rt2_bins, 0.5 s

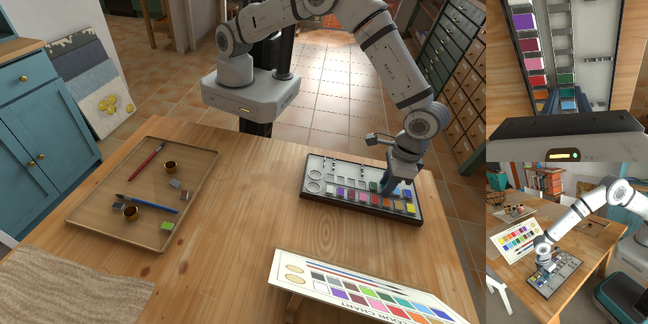R 267 635 40, 0 1 -100, -97 -24 0, 32. Camera 866 519 574, -62 -36 -70, -52 86 1

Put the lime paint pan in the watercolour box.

0 128 127 136 128 128 128 166
